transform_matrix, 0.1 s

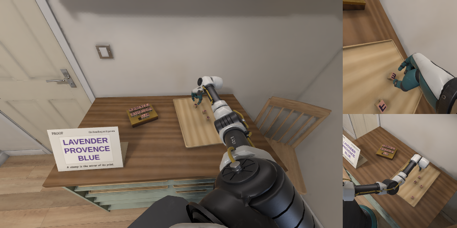R 497 -664 911, 0 -9 -100, 100 -4 0, 18, tips 15 24 124, 15 70 125, 6 43 74, -10 41 66, -22 39 59. Base. Head -40 42. Camera 68 -60 1470, 55 -47 -69, -64 -77 1
matrix: 0.040 0.999 -0.003 0.497 0.995 -0.040 -0.087 -0.664 -0.087 0.001 -0.996 0.911; gripper: 0.018; thumb: 0.015 0.024 0.124; index: 0.015 0.070 0.125; middle: 0.006 0.043 0.074; ring: -0.010 0.041 0.066; little: -0.022 0.039 0.059
base: 0.000 0.000 0.000
head: -0.698 0.740

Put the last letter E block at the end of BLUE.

matrix: 0.041 0.999 -0.003 0.497 0.995 -0.041 -0.087 -0.663 -0.088 0.000 -0.996 0.912; index: 0.015 0.069 0.125; ring: -0.010 0.041 0.065; little: -0.022 0.039 0.060
head: -0.695 0.739
